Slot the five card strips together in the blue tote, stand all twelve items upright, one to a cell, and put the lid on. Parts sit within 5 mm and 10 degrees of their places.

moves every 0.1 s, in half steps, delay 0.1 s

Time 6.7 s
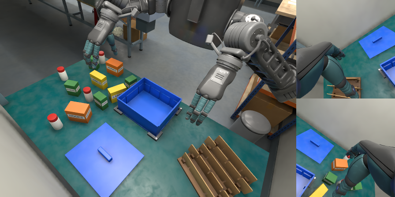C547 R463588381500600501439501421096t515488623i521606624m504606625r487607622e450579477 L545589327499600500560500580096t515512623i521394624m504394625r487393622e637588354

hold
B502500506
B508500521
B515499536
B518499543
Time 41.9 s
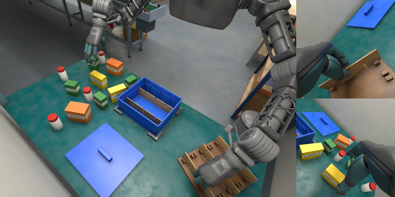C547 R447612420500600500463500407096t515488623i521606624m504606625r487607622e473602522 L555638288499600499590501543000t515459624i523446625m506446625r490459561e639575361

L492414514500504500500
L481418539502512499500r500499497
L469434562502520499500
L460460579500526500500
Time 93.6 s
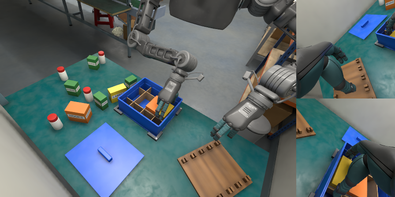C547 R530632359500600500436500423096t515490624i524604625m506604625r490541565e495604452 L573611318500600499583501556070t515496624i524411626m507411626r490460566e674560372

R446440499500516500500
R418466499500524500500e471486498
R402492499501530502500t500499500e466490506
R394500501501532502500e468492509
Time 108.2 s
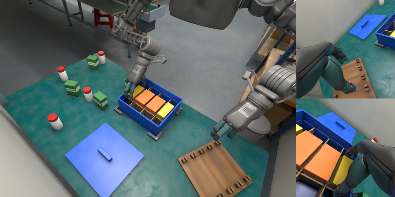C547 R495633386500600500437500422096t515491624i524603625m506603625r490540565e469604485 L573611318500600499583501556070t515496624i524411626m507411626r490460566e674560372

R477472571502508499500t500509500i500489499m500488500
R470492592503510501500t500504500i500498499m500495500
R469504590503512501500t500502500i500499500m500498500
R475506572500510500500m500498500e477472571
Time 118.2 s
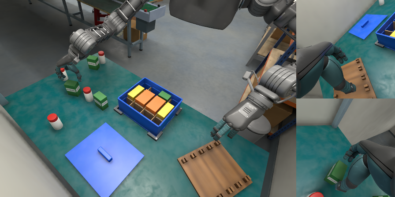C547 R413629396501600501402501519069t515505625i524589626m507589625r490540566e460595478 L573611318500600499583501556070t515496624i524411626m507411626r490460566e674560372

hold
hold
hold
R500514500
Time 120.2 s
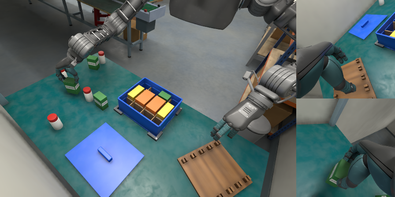C547 R413628396500600500402500520051t515513625i524579626m507579625r490540560e460595479 L573611318500600499583501556070t515496624i524411626m507411626r490460566e674560372

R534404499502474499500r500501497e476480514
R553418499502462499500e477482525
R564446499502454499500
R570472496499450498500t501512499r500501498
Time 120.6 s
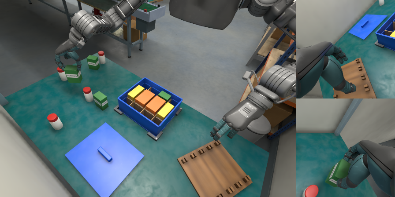C547 R425610396500600501401500489051t515513625i524579625m507579625r490541557e456592483 L573611318500600499583501556070t515496624i524411626m507411626r490460566e674560372

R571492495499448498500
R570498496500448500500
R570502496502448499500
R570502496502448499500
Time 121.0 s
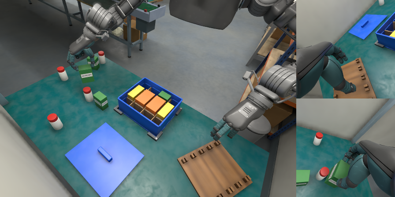C547 R439609395500600501411500455041t516519624i524575625m507575625r490542556e456593491 L573611318500600499583501556070t515496624i524411626m507411626r490460566e674560372

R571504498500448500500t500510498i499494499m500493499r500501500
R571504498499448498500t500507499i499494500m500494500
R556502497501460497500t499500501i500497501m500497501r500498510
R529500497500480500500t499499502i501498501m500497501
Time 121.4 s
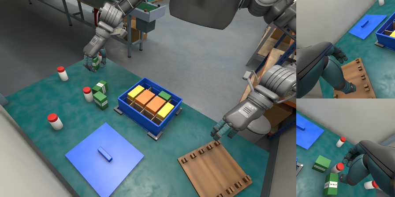C547 R453610395500600502432501426025t516528623i523569625m506568624r490542558e456592497 L573611318500600499583501556070t515496624i524411626m507411626r490460566e674560372

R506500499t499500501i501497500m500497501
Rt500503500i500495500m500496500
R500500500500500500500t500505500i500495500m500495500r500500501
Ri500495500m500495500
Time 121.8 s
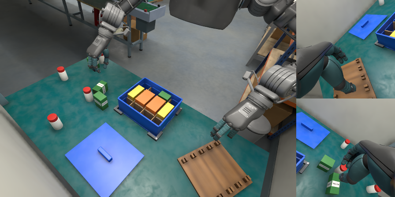C547 R454610395499600501434501425020t515529624i524564625m506564625r490540566e456592497 L573611318500600499583501556070t515496624i524411626m507411626r490460566e674560372

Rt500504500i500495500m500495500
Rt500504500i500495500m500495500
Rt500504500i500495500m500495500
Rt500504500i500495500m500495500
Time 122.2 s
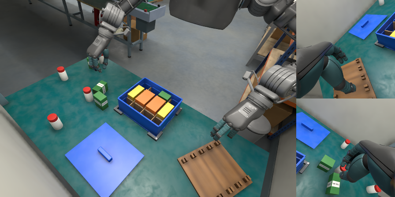C547 R454610394499600501434501424008t515535624i524558626m506557625r490540566e456592497 L573611318500600499583501556070t515496624i524411626m507411626r490460566e674560372

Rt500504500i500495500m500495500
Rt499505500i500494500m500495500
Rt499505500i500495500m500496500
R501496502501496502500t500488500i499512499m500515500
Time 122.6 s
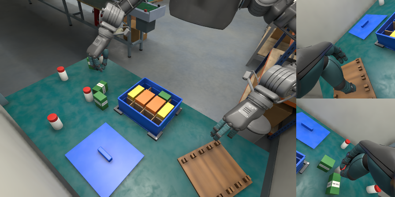C547 R454610395499600501435501424000t515540625i524552626m507552626r490540566e456592497 L573611318500600499583501556070t515496624i524411626m507411626r490460566e674560372

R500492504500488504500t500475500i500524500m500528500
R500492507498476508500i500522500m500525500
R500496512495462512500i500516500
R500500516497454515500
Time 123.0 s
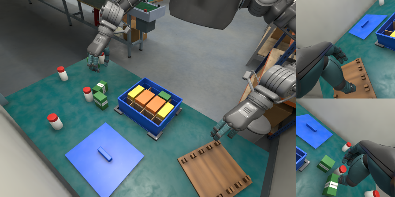C547 R454608396493600499449496414046t515516625i524575626m507578626r490540566e453589503 L573611318500600499583501556070t515496624i524411626m507411626r490460566e674560372

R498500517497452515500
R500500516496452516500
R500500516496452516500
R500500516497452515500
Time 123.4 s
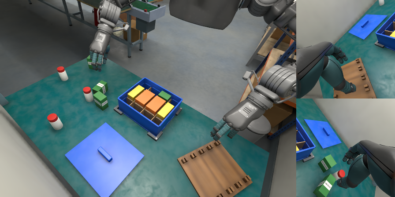C547 R454608399482598492484489402050t515514624i524579626m507579626r490540566e450580515 L573611318500600499583501556070t515496624i524411626m507411626r490460566e674560372

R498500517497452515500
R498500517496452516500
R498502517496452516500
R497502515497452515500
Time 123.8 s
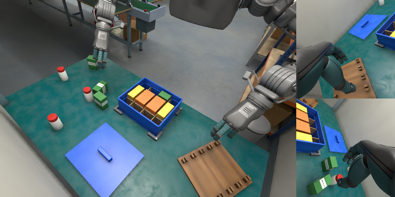C547 R453608403474595480527487404050t515514624i524579626m507579626r490540566e446566524 L573611318500600499583501556070t515496624i524411626m507411626r490460566e674560372

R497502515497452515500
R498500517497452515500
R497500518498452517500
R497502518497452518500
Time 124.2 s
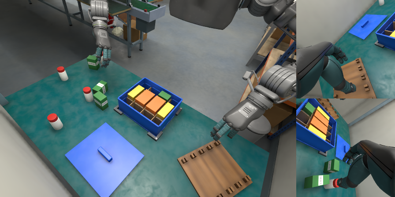C547 R453608406472591470556491418050t515514624i524579626m507579626r490540566e443552527 L573611318500600499583501556070t515496624i524411626m507411626r490460566e674560372

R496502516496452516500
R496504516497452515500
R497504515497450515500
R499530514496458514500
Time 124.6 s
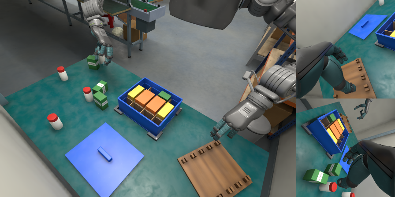C547 R452609409474587458583497444050t515514624i524579626m507579626r490540566e443548528 L573611318500600499583501556070t515496624i524411626m507411626r490460566e674560372

R499570510498474508500
R500598504500488504500
R500606500
R500594500
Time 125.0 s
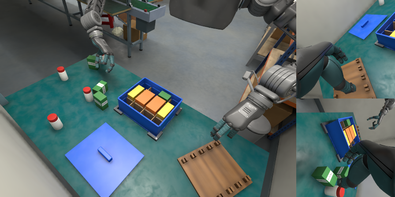C547 R452630410477586454589500455050t515514624i524579626m507579626r490540566e446562527 L573611318500600499583501556070t515496624i524411626m507411626r490460566e674560372

R499570503
R499542503
R500518500
hold
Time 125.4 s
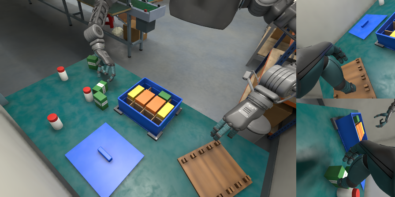C547 R452638410476585454589500455050t515514624i524579626m507579626r490540566e448569526 L573611318500600499583501556070t515496624i524411626m507411626r490460566e674560372

hold
hold
hold
R495514491
R493528483
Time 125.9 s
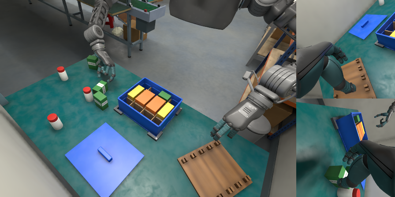C547 R451639410476586454589500455050t515514624i524579626m507579626r490540566e448571525 L573611318500600499583501556070t515496624i524411626m507411626r490460566e674560372

R493534481
R493530483t500507500i500495500m500494500
R494520490
R497508495t500506500i500494500m500494500
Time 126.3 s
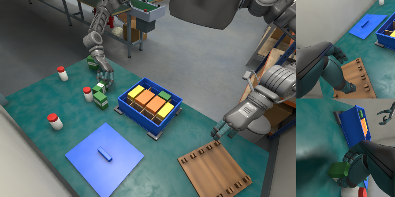C547 R450645406476585454589500455041t515519625i524575626m507575626r490540566e450577521 L573611318500600499583501556070t515496624i524411626m507411626r490460566e674560372

Rt500505500i500494500m500494500
Rt500504500i500494500m500494500
Rt500500499i500499500m500499500
Rt501506499i500498499m500498499r500500499
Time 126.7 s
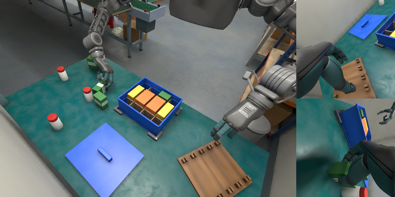C547 R450645406476585454589500455035t515520625i524571626m507571626r490540566e450578521 L573611318500600499583501556070t515496624i524411626m507411626r490460566e674560372

Rt501511498i499496499m499496498r500500497
Rt501514497i499494498m499494497
R500500500r500500497
Rt501513497i500493498m500493498r500500497
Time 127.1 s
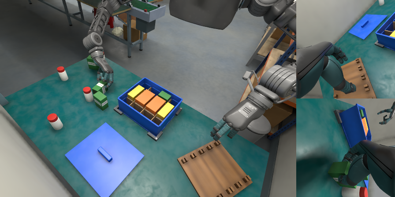C547 R450646406476586454589500455033t515523624i523571625m506571625r490540563e450578521 L573611318500600499583501556070t515496624i524411626m507411626r490460566e674560372

R500496500
R500478500t500513498i499493499r500500497
R498454501501500497500
R497430506507504489500i499493499r500501497
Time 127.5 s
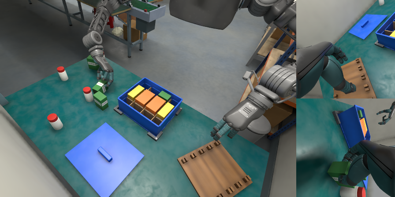C547 R450641406477586454589500455033t515523624i524571625m506571625r490540560e449575522 L573611318500600499583501556070t515496624i524411626m507411626r490460566e674560372

R497420511516510479500
R496444514522516471500
R497478518528520465500r500501498
R498496520529520462500
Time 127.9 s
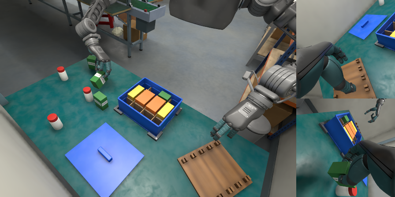C547 R449630410491595471582491444033t515522625i524570625m506571625r490542557e446570521 L573611318500600499583501556070t515496624i524411626m507411626r490460566e674560372

R495498519529520462500
R495498519529520462500
R495500519531520461500
R495502519531520461500e496502486
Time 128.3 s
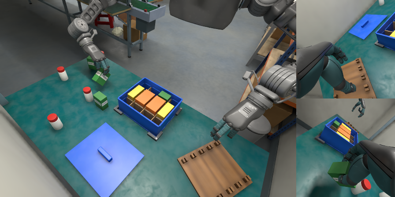C547 R450629415517598492568483429033t515522625i524570625m506571625r490542556e446572518 L573611318500600499583501556070t515496624i524411626m507411626r490460566e674560372

R493502520530520464500e496502486
R491500521530522464500
R496502521529522462500
R496504521529520462500
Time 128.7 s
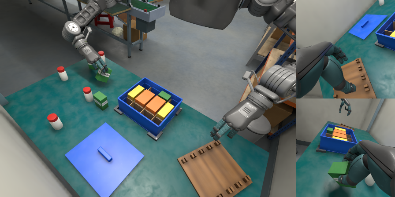C547 R449630421547587510549484414033t514522625i524570625m506571625r490542556e446573515 L573611318500600499583501556070t515496624i524411626m507411626r490460566e674560372

R494504522529520462500
R495504524532520463500
R495506524532520463500
R495508524529520462500
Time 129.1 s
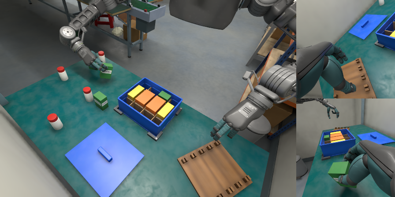C547 R449630426569570519533492406033t514522625i524570625m506571625r490542556e447576513 L573611318500600499583501556070t515496624i524411626m507411626r490460566e674560372

R497512523527518466500
R497528515518512476500
R498540508511506487500
R501528502
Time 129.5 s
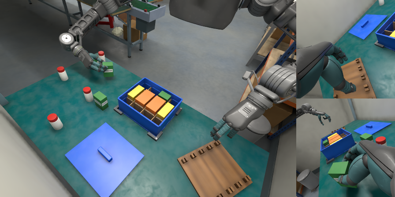C547 R449635429583552520523501403033t514522625i524570625m506571625r490542556e449580511 L573611318500600499583501556070t515496624i524411626m507411626r490460566e674560372

hold
R498500501
R498500501500502500500
hold
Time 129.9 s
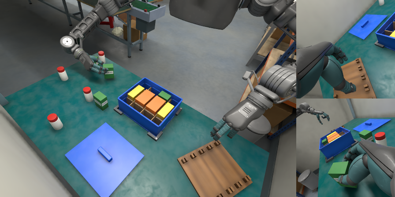C547 R449636430583552520522501402033t514522625i524570625m506571625r490542556e449580511 L573611318500600499583501556070t515496624i524411626m507411626r490460566e674560372

R500498500500500500500
hold
Rt502514497m500494498r500501500
hold
R498500501
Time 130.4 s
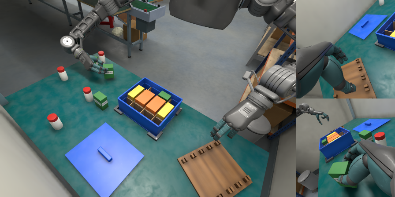C547 R449636430583552520522501403033t514522625i524570625m507571625r490543556e449580511 L573611318500600499583501556070t515496624i524411626m507411626r490460566e674560372

hold
hold
hold
R499506498501500497500
R499514498502500496500
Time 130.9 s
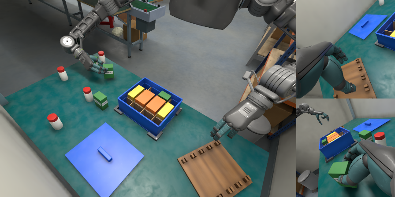C547 R449636430584551520522501403033t514523625i524570625m507571625r490543556e449581511 L573611318500600499583501556070t515496624i524411626m507411626r490460566e674560372

R499518498503500498500
R499516498t502510498i499495499m500495499
R500510500t501503500i500498500m500498500
R498506501t500499500i500501500m500501500
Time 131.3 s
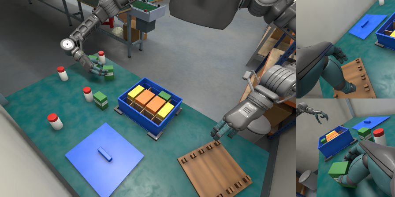C547 R449639429584550521522503403033t515522625i523570625m507571625r490543556e450583509 L573611318500600499583501556070t515496624i524411626m507411626r490460566e674560372

Rt500497500i500503500m500503500
Rt500496500i500505500m500505500
Rt500492500i500508500m500508500r500498504
Rt500494500i500506500m500506500r500497506
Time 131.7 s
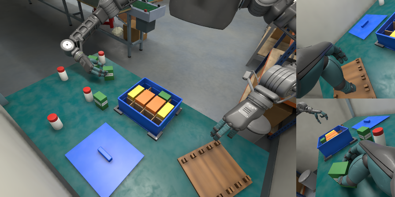C547 R449640429584550521522503403044t514517625i524576625m507576626r490542557e450583508 L573611318500600499583501556070t515496624i524411626m507411626r490460566e674560372

Rt500497500r500497507
Rr500499506
R503502501
hold
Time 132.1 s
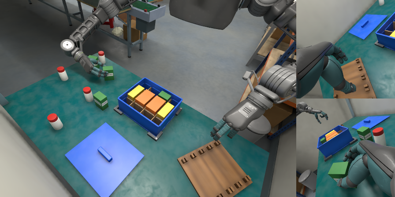C547 R449640429584550521522503403051t514514625i524579625m507580626r490540565e450583508 L573611318500600499583501556070t515496624i524411626m507411626r490460566e674560372

hold
Rr500500501
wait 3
R497498499
R485490497
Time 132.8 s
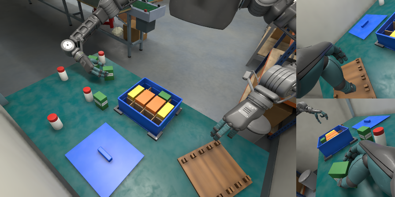C547 R449640430584550521522503403051t514514625i524579625m507580626r490540566e450583508 L573611318500600499583501556070t515496624i524411626m507411626r490460566e674560372

R473484493
R467480491
R470476492
R481466495e489482497
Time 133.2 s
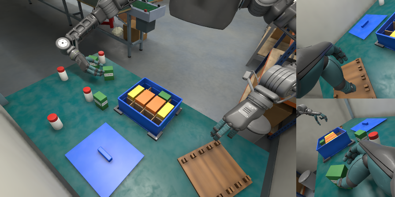C547 R443636428584550521522503403051t514514625i524579625m507580626r490540566e449582505 L573611318500600499583501556070t515496624i524411626m507411626r490460566e674560372

R493454500499500503500e485472518
R498444501497502518500
R502444503494504534500
R504456502491504544500
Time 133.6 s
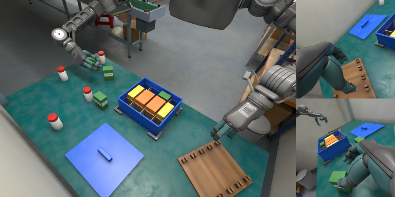C547 R442625428577561518521503402051t514514625i524579625m507580626r490540566e445573513 L573611318500600499583501556070t515496624i524411626m507411626r490460566e674560372

R505474501490504550500
R507482500490504550500
R507486500490504550500
R507486500488504551500
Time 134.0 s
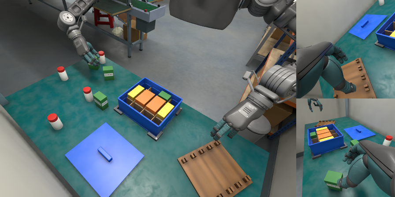C547 R442621428548587511517503401051t514514625i524579625m507580626r490540566e443555525 L573611318500600499583501556070t515496624i524411626m507411626r490460566e674560372

R508486502488504551500
R508486502490504550500
R507488500490504547500
R506490499492504537500
